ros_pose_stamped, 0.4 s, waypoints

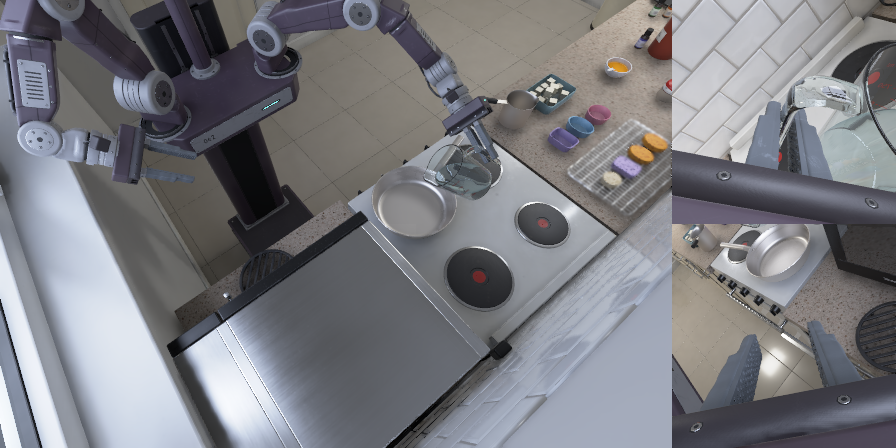R 326 -204 360, 36 72 -59, 75 -60 -28, 45. L 687 433 239, 91 -12 -40, -40 -54 -75, 10. Camera 951 -211 998, -41 25 -88, 60 80 -6
right_pose: {position: {x: 0.3261, y: -0.2041, z: 0.3596}, orientation: {x: -0.828, y: -0.332, z: -0.335, w: 0.302}}
right_gripper: {position: 0.0452}
left_pose: {position: {x: 0.6874, y: 0.4325, z: 0.2393}, orientation: {x: -0.718, y: 0.430, z: -0.502, w: 0.219}}
left_gripper: {position: 0.0097}

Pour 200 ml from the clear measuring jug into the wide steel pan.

right_pose: {position: {x: 0.3258, y: -0.2043, z: 0.3597}, orientation: {x: -0.828, y: -0.332, z: -0.336, w: 0.303}}
left_pose: {position: {x: 0.6759, y: 0.4195, z: 0.2401}, orientation: {x: -0.681, y: 0.452, z: -0.506, w: 0.278}}
left_gripper: {position: 0.0000}
